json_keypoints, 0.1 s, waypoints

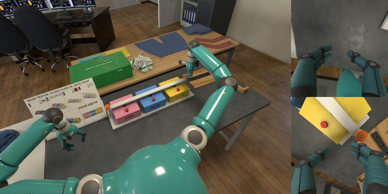R 496 -520 183, 0 -1 -100, 70 -71 1, 55, tips 0 -37 145, 12 35 147, -12 36 146. L 372 276 166, 0 0 -100, 17 -98 0, 38, tips 0 28 146, 12 -27 147, -12 -27 147. Base. Camera -137 56 850, 66 -24 -71, -43 -90 -9
{"right": {"points": [495.8, -518.9, 303.0, 469.6, -493.1, 182.8, 522.4, -546.9, 183.3], "thumb": [0.0, -36.7, 145.0], "index": [11.5, 35.5, 146.5], "middle": [-11.5, 36.0, 146.4]}, "left": {"points": [372.0, 276.5, 285.6, 376.8, 247.5, 165.6, 366.6, 304.7, 165.5], "thumb": [0.0, 28.1, 145.7], "index": [11.5, -27.2, 146.8], "middle": [-11.5, -27.1, 146.7]}, "base": [0.0, 0.0, 0.000]}

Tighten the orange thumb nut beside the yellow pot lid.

{"right": {"points": [481.3, -513.0, 303.1, 447.0, -484.7, 183.1, 514.3, -542.5, 183.1], "thumb": [0.0, -42.7, 145.0], "index": [11.5, 41.2, 146.5], "middle": [-11.5, 42.1, 146.4]}, "left": {"points": [372.2, 277.4, 285.7, 377.1, 248.3, 165.8, 367.3, 304.9, 165.5], "thumb": [0.0, 27.6, 145.7], "index": [11.5, -26.5, 146.7]}}
